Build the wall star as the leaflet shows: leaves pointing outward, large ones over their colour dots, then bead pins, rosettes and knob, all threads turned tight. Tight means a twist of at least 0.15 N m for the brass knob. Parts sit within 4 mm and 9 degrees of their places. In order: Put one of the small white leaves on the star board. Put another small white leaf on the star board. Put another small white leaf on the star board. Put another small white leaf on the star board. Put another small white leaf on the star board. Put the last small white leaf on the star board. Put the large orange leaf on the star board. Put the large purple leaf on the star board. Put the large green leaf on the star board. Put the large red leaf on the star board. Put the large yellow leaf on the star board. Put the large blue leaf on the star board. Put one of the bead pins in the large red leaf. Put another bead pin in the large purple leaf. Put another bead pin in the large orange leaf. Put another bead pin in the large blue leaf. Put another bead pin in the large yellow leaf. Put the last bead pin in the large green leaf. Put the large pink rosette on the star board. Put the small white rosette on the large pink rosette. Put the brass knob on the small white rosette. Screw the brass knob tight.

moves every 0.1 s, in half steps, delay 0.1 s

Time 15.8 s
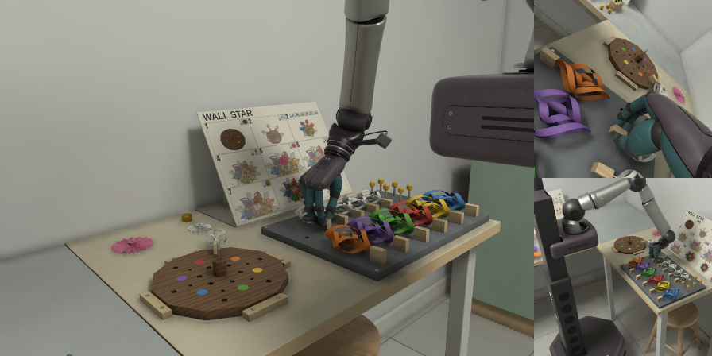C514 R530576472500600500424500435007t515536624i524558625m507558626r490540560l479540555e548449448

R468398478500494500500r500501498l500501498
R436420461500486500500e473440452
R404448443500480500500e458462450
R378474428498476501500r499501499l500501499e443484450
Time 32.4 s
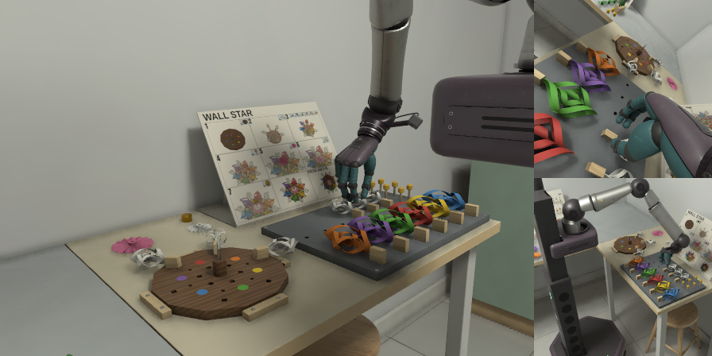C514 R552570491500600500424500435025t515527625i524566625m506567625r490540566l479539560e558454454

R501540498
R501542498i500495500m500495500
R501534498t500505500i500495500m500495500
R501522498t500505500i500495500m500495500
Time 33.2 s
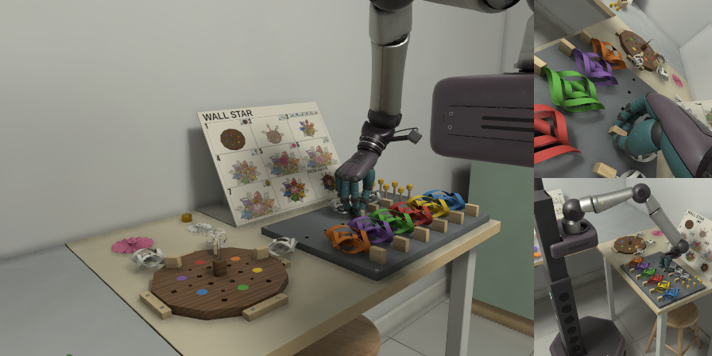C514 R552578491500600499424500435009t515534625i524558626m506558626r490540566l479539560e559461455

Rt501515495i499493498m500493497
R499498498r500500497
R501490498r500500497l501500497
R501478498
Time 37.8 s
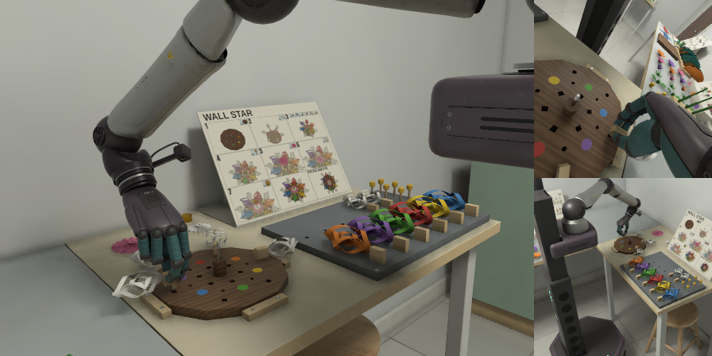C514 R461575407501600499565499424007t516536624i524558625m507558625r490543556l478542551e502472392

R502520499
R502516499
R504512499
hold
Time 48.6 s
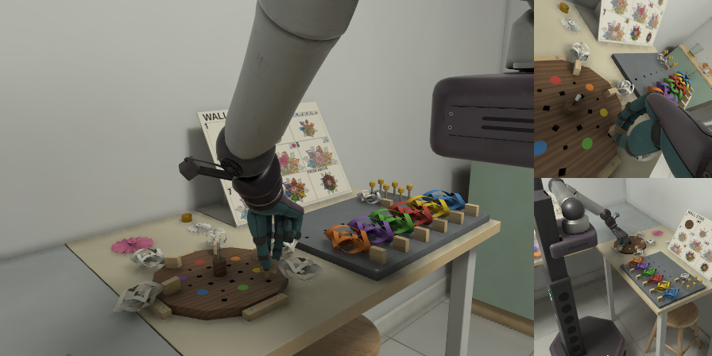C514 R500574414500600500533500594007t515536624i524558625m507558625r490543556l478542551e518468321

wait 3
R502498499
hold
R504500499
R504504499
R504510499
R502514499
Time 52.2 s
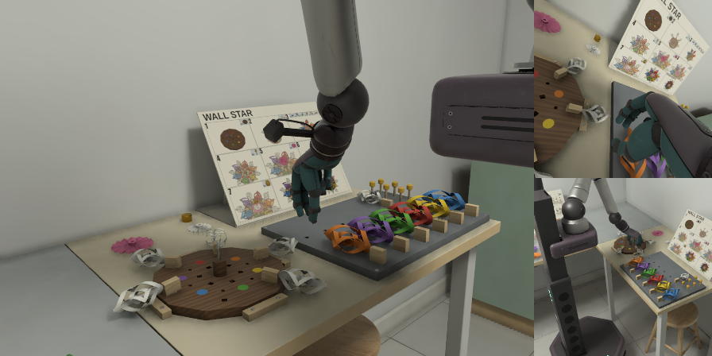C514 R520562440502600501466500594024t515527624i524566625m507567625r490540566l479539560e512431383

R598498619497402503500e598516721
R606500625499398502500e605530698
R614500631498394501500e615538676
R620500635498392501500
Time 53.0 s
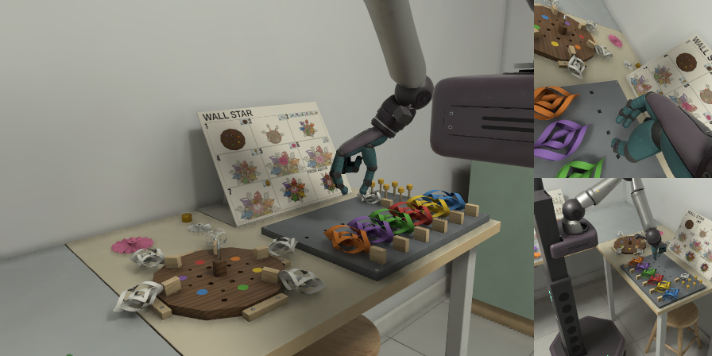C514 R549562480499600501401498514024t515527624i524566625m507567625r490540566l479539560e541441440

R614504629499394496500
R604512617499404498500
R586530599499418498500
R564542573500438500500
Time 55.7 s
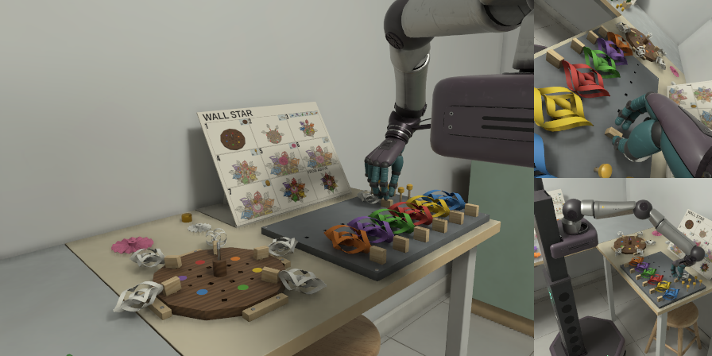C514 R574575510500600500424500435015t515532624i524562625m507562625r490540566l479539560e569479459

Rt500504500i500496500m500495500
Rt500500499i500496500m500497500
Rt500504499i499499500m500499499
Rt501510497i499498499m499497498r500500498l500501498
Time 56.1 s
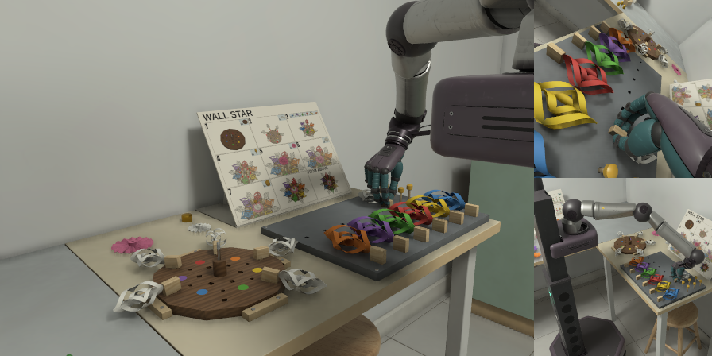C514 R574578510500600500424500435009t515534625i524558625m507558626r490540566l479539560e570481460

Rt502516495i498496498m499494497r500500497l501500497
R501498498i499494498l501501497
R501490498m500493497r500500497l501501497
R501476496t501513496i499493498r500500497
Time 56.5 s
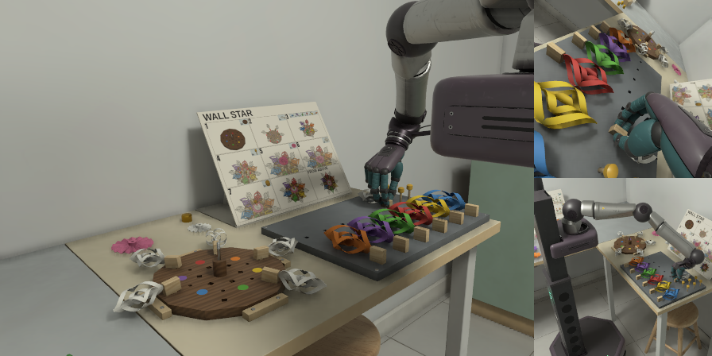C514 R574579510500600500424500435007t515536624i523559625m506558625r490540563l479539557e570482460

R499444496l500500498
R496412495r500500497l500500498
R486396481501490502500
R472396462500476500500r500501497l500501498
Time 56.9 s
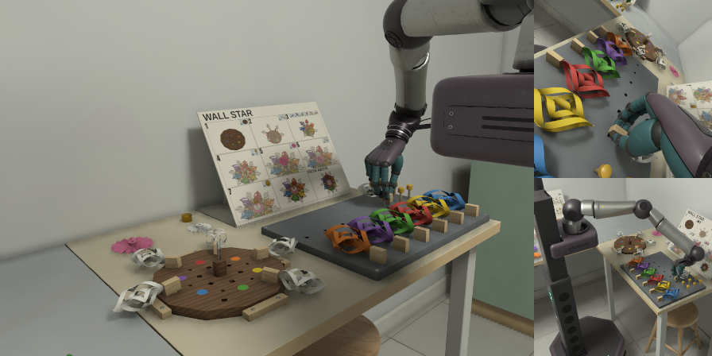C514 R574570510500600500424500435007t515536624i524559625m507558625r490540559l479540554e566473459

R446424431500456500500
R421452405500436500500
R404476383500422500500r499501499l500501498
R395488371498414499500
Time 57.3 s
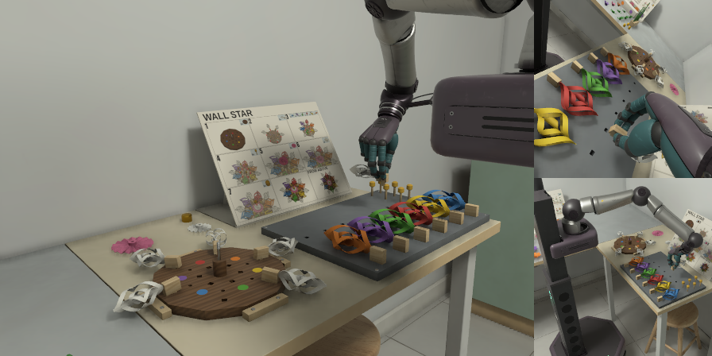C514 R567559502500600501437500422007t515536624i524559625m507558625r490541557l479541552e555464455

R393496365498410499500
R392498361498408499500t500513496r500502499
R390500364500408500500
R392500361499408498500
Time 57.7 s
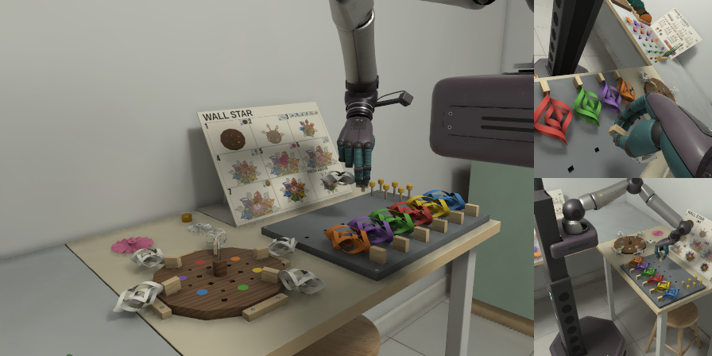C514 R551558482500600500478500402007t515536624i524559625m507558625r490542556l478542551e534457441

R390498364499408498500
R392498363498408499500
R393498365498408499500
R393500365498408501500
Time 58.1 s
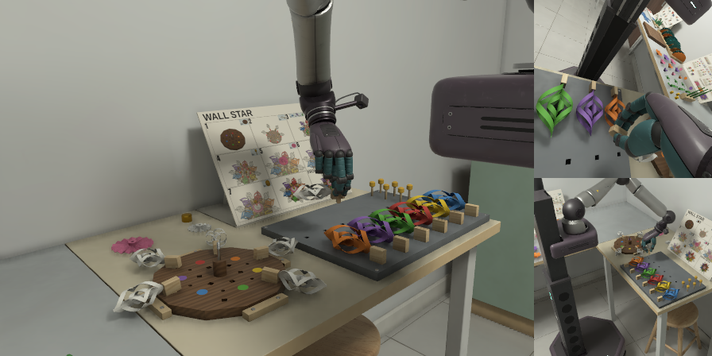C514 R532558459500600500533500405007t515536624i524558625m507558625r490543556l478542550e513450414

R393500365500408500500
R393500365500410500500
R393498365500410500500
R395498365499410498500e479498339
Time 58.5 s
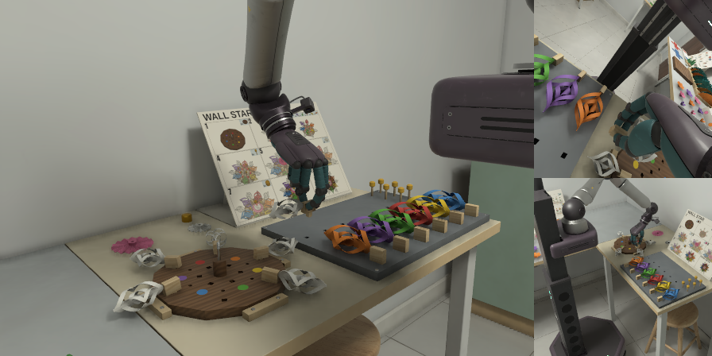C514 R517558441500600500569500428007t515536624i524558625m507558625r490543556l478542550e507447395

R393498367500410500500e488508334
R393500365500410500500e495528324
R395502366500410500500e506538325
R399506372500414500500e515548335
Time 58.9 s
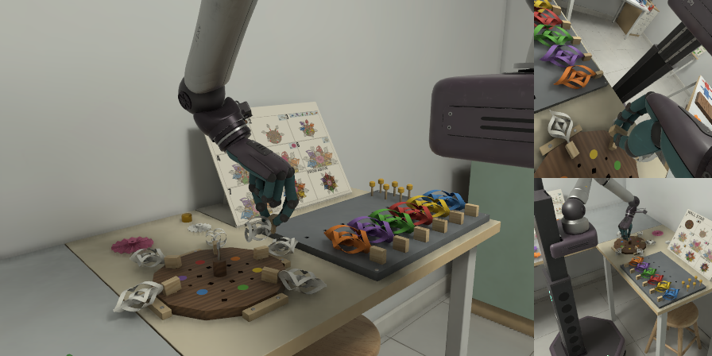C514 R498558418500600500597500474007t515536624i524558625m507558625r490543556l478542550e505449363

R415524390500426500500e517556368
R432544414500442500500e513572398
R459568446500462500500e504578438
R479580471e496578472
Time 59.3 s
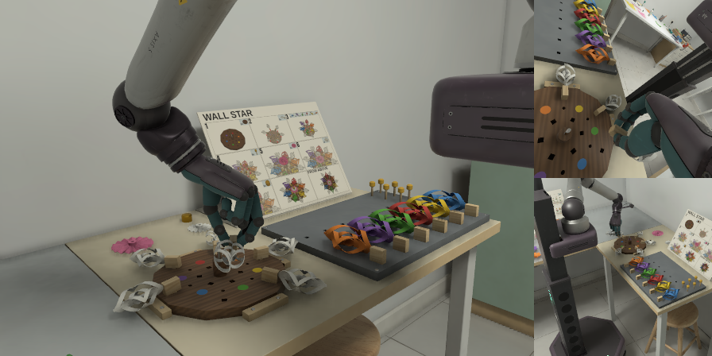C514 R484562402501600500599499512007t515536624i524558625m507558625r490543556l478542550e506459345

R492570488
R501552496
hold
hold
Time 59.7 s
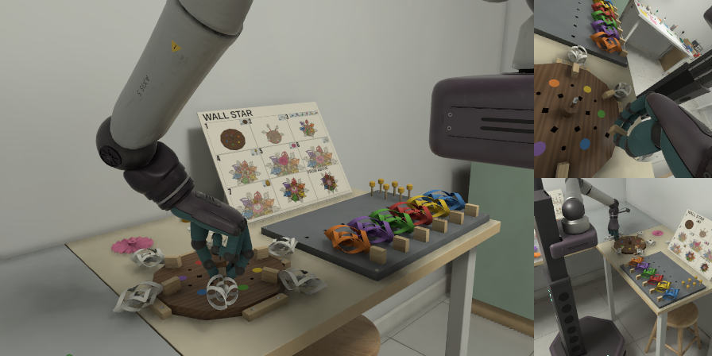C514 R482572399501600500598499518007t515536624i524558625m507558625r490543556l478542550e506466344

R502504499
hold
hold
hold
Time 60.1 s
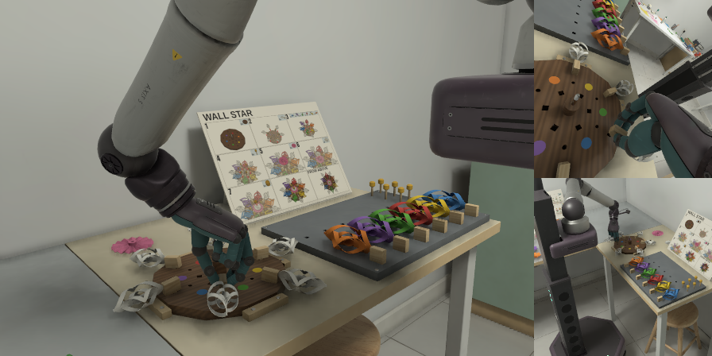C514 R482574399500600500598499518007t515536624i524558625m507558625r490543556l478542550e505467344

hold
hold
R504498501
hold
hold
R504498501
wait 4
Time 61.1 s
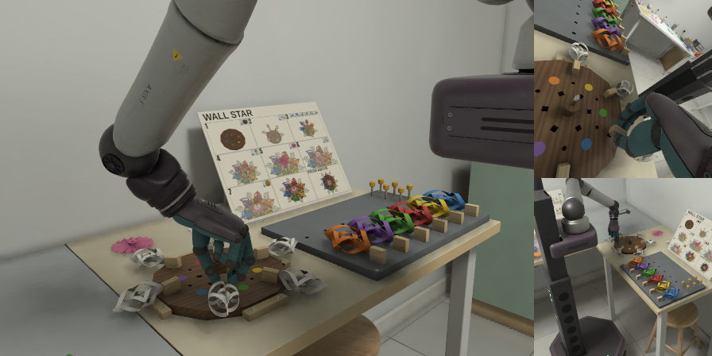C514 R482574399500600500598500518007t515536624i524558625m507558625r490543556l478542550e505467344

R502498499500498500500
R502500501
R502504501
R502510501
R502516499
R502520499
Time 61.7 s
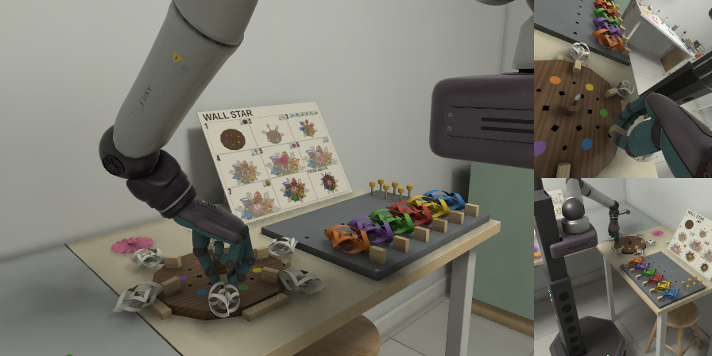C514 R482575399501600500598499519007t515536624i524558625m507558625r490543556l478542550e505468344

R504522499
R504518501
R502512499
R502506499
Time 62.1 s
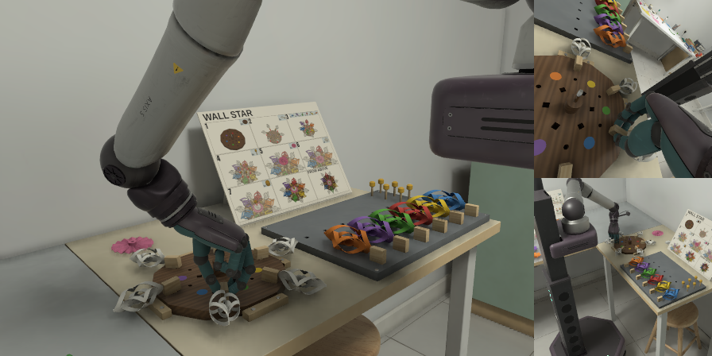C514 R483578399501600500598499519007t515536624i524558625m507558625r490543556l478542550e505470345

hold
hold
Rt501510497i499495498m499494498
R502498501t500503499i500498499m500498499
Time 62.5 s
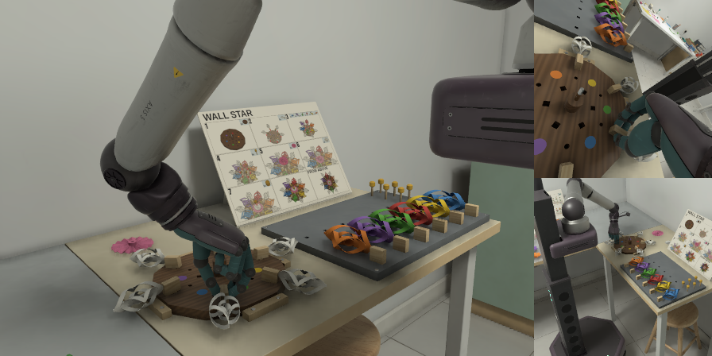C514 R482579399501600500598499519007t515536624i524558625m507558625r490543556l478542550e505470345

Rt500499500i500501500m500501500
R502496501t500497500i500503500m500503500
R502490499t500495500i500505500m500505500
R502476499t500492500i500508500m500508500r500498504l500498504
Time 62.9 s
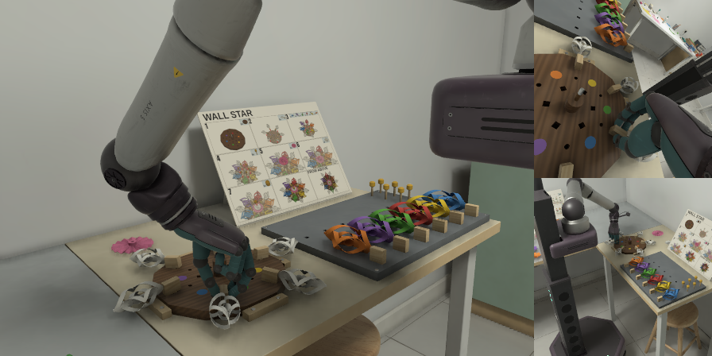C514 R482579399501600500598499519011t514534624i524560625m507559625r490543556l478542550e505470345

R504448499t500494500i500505500m500506500r500499503l500499503
R506424500501502502500t501497500m500503500r500498507l501498506
R516414506500514500500r500500504l501499503
R531420514500532500500r500500504l500500502
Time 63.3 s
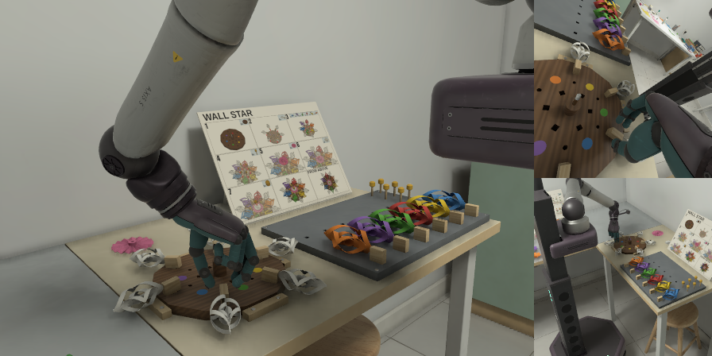C514 R483573399500600500598500519025t515527624i524566625m507567625r490541560l478540554e506466344

R556442525500560500500r500500502l500500502
R578466537500586500500r500500502
R597484544500606500500
R604494548500616500500r500499501l500500502
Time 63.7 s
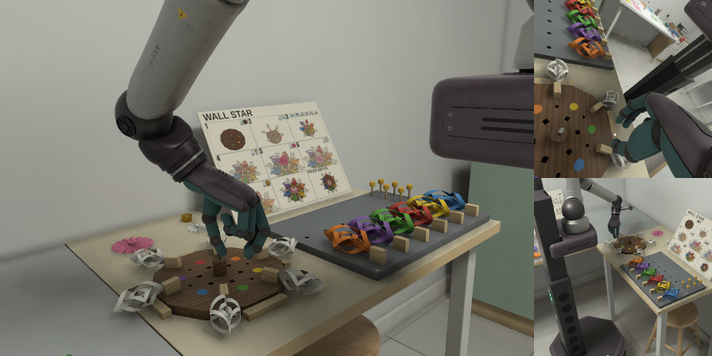C514 R489563402500600501600500494025t515527624i524566625m507567625r490541564l478539558e506458347

R609496549498622501500r500499501
R611498550498624501500
R611498550498624501500r500500501
R611498550500624500500e497486616
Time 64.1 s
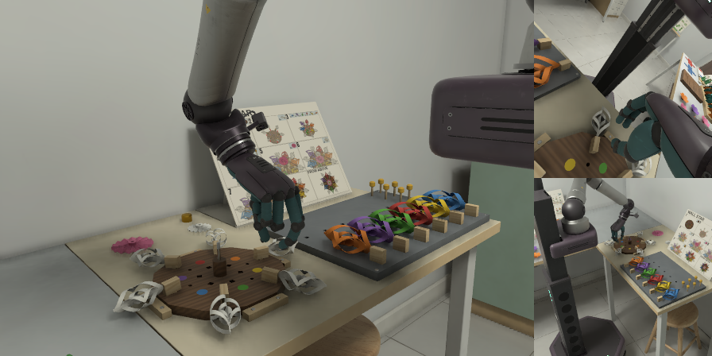C514 R507562411500600500571500430025t515527624i524566625m507567625r490540566l478539559e503453367

R611498550500622500500e502490618
R611498550500622500500e508496625
R611498550500622500500
R609498551500622500500
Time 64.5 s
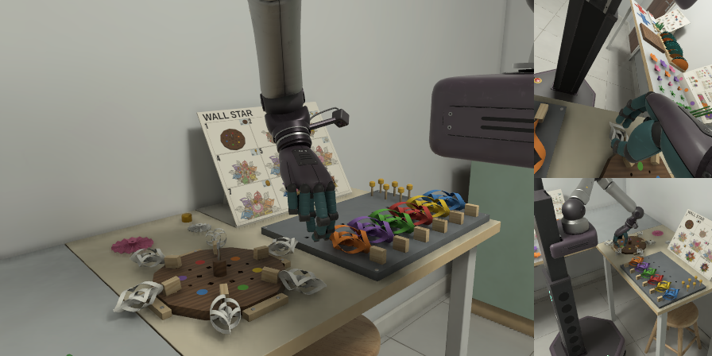C514 R522562418500600500522500402025t515527624i524566625m507567625r490540566l478539560e503451380

R609500549500622500500
R606502548500620500500e544506639
R596516542500606500500e545520629
R582530536500588500500e542532613
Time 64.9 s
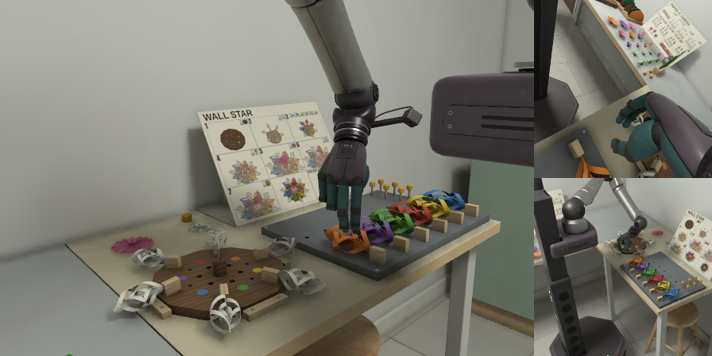C514 R540562426500600500451500413025t515527624i524566625m507567625r490540566l478539560e510451407

R557538525500560500500
R536534514500536500500
R518522505
hold
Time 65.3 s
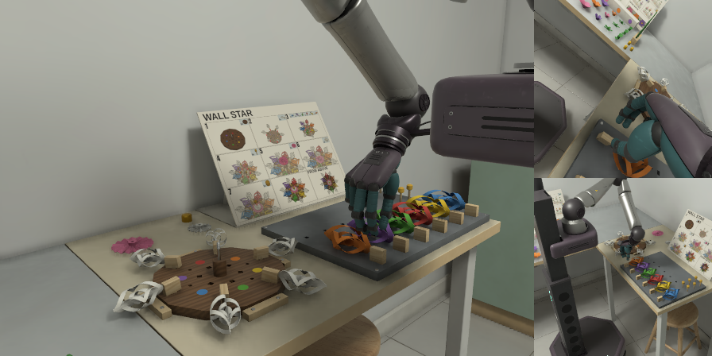C514 R548567430500600499426500433025t515527624i524566625m507567625r490540566l478539560e514456417

hold
hold
R502500499
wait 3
R502502499
R502508499
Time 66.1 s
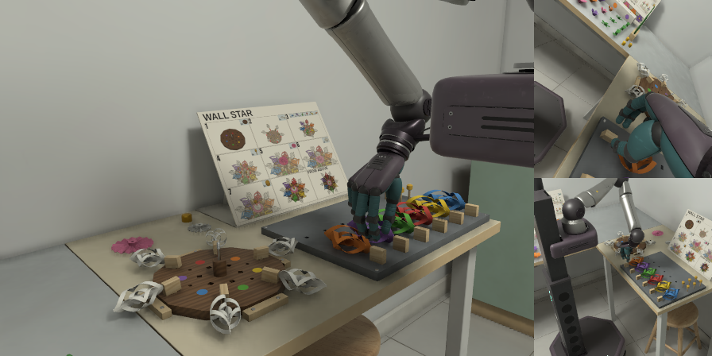C514 R549569430500600499424500435025t515527624i524566625m507567625r490540566l478539560e514457418

R502520501
R502530501t500505500i500496500m500495500
R502540499502500501500
R502542499t500505500i500496500m500495500
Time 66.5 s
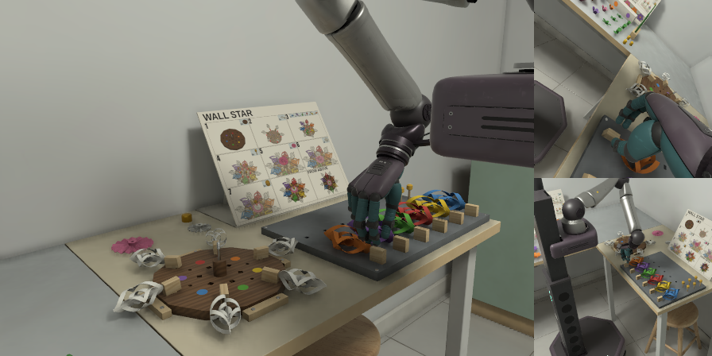C514 R549572431500600499424500435020t515529624i524564625m507564625r490540566l478539560e514459419

R502534499t500505500i500496500m500495500
R502524499t500504500i500496500m500495500
Rt500504500i500496500m500495500
Rt499500500i500495500m500499500
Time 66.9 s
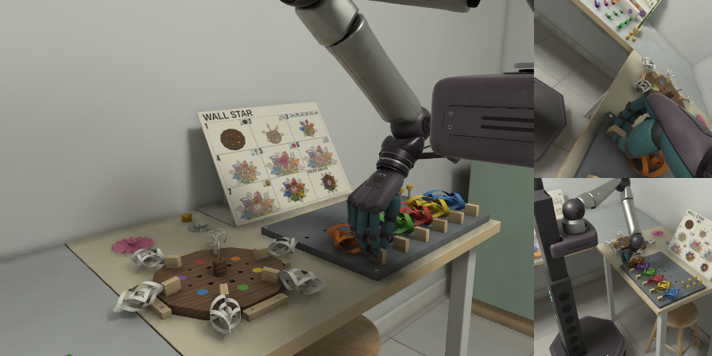C514 R549577431500600500424500435010t515534625i524559625m507558626r490540566l478539560e515463421

Rt500504499i500499500m500498499
Rt501510497i499498499m499496498r500500498l501500498
Rt502515495i499496498m499493497r500500497
R502498499t502515495i499494498l501500497
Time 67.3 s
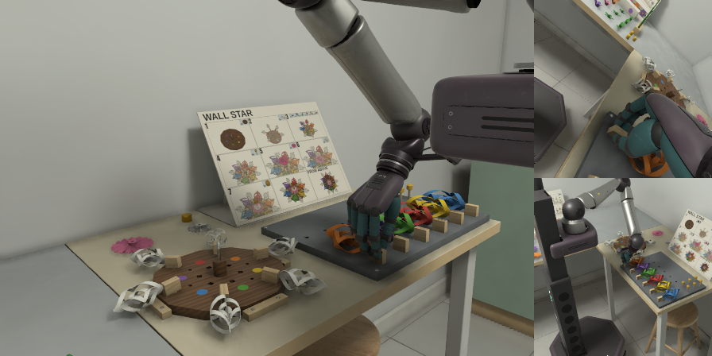C514 R549577431500600501424500435008t515535624i524559625m506558626r490540565l479539559e515463421

R502490499i499493497m500492496r500500497
R502474499t501514495r500500497l501500498
R502442499r500500497l501500498e493458477
R498410499500504500500i499494498r500500497l500500498
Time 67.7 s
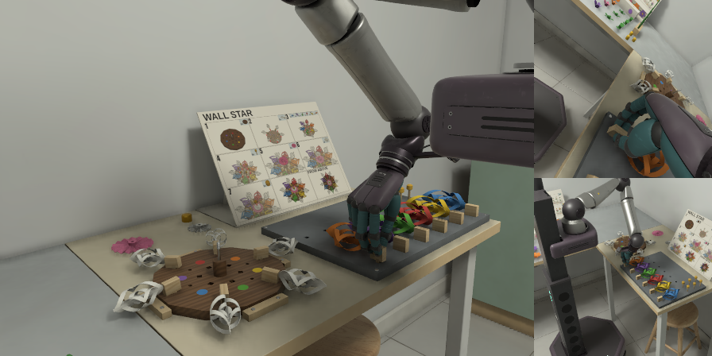C514 R549575431500600501424500435007t516536624i524558625m507557625r490540562l479540556e515462421

R477396499498512501500
R449400498498524501500r500501497l500500498
R408428500498542501500
R371456501500558500500e487424408
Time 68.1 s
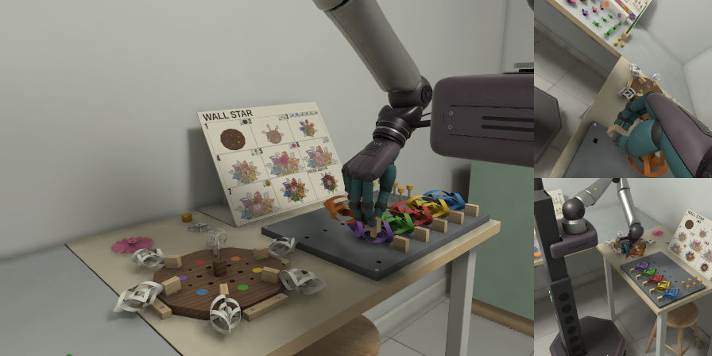C514 R544561431500600500420500440007t516536624i524558625m507557625r490541558l479540553e514450415

R345480498500570500500r499501498l500501498
R330490499500576500500
R326496498501580502500
R324496498501582502500r500502499l500501499e495456393
